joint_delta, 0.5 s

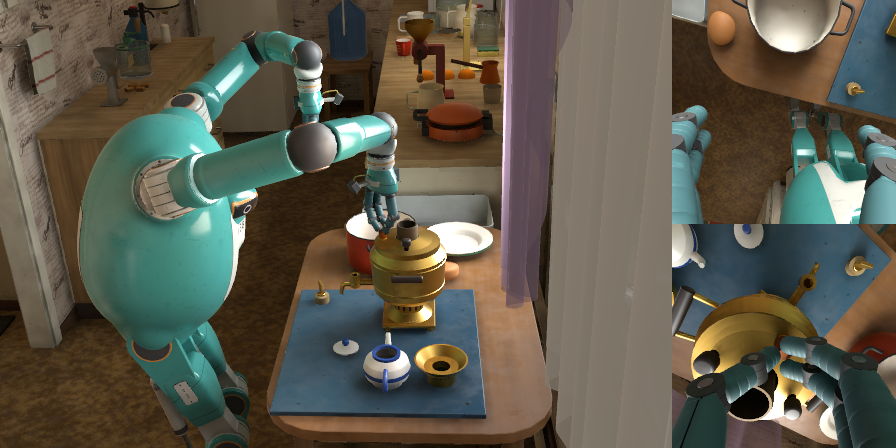R joints 114 54 -96 97 -70 76 125, 471 -118 258, -1 1 -100, -45 89 1, 0, tips 0 -12 145, 12 5 142, -12 3 142. L joints 106 79 -68 124 -65 94 -19, 345 206 350, 1 0 -100, 0 -100 0, 126, tips 0 75 145, 12 -74 147, -12 -74 147. Torso joints 475. Camera 232 -1825 1085, 7 90 -43, 99 -10 -6

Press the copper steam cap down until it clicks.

R513513513562496506474506t500498499i500509504m500510504 L505505504505504502503500
